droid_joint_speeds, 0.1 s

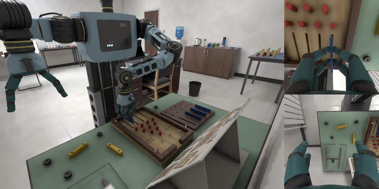R joints 83 111 -77 134 96 -92 -67, 289 -410 1079, 0 0 -100, 0 100 0, 112, tips 19 -66 131, 19 66 131, -19 66 131, -19 -66 131. L joints 66 1 -108 100 62 -78 -162, 265 -77 849, 1 0 -100, 5 -100 0, 0, tips 19 7 131, 19 -9 131, -19 -8 131, -19 9 131. Torso joints 781. Base. Camera 786 -434 1256, -68 61 -41, 67 74 -2

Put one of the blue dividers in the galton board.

[0.00, 0.01, 0.00, 0.00, 0.00, 0.00, -0.01, 0.00, 0.000, 0.000, 0.000, 0.000, 0.000, 0.000, 0.000, 0.000, 0.000, 0.000, 0.000, 0.000, 0.00, -0.01, 0.00, -0.01, 0.00, 0.00, 0.00, 1.00, 0.000, 0.000, 0.000, 0.000, 0.000, 0.000, 0.000, 0.000, 0.000, 0.000, 0.000, 0.000, 0.000, 0.000, 0.000, 0.00]
